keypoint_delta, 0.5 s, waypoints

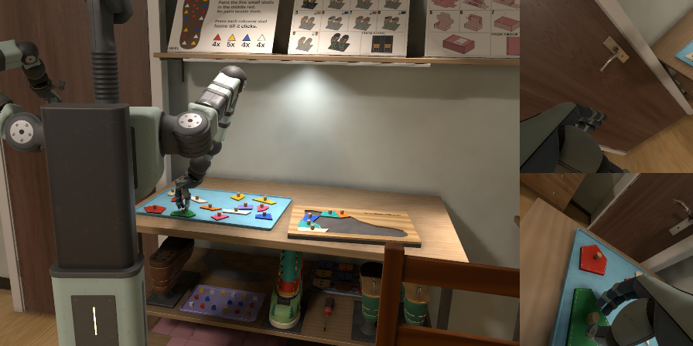R -263 550 1544, 0 100 -1, -63 1 78, 22, tips 13 22 105, 20 57 106, 5 56 105, -9 34 55. L -698 248 1570, 0 100 0, 2 0 -100, 81, tips 13 10 103, 18 -89 104, 3 -89 105, -11 -90 102. Base. Camera 1364, 0 26 96, 100 -2 0

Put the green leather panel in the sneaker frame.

R500512500498500503503499496t500502500i500497500m500499500r500500500 L500500500500500500500500500 B500500500
